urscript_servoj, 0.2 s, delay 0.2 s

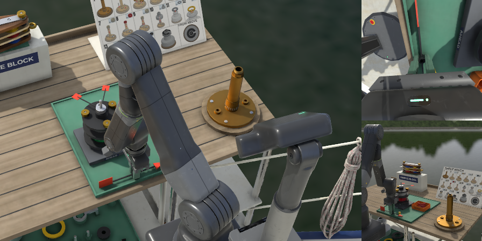R joints -18 47 115 0 18 -72, 410 47 28, 0 0 -100, 100 -1 0, 16. Torso joints 522. Base. Camera -601 515 1580, 56 -34 -76, -46 -89 6
servoj([-0.3187, 0.8267, 2.0020, 0.0078, 0.3100, -1.2543])
rq_move(217)
set_torso([0.522])
set_base([0.000, 0.000, 0.0000])

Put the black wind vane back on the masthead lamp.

servoj([-0.3189, 0.6937, 1.9857, 0.0051, 0.4590, -1.2513])
rq_move(254)
set_base([0.000, 0.000, -0.0002])
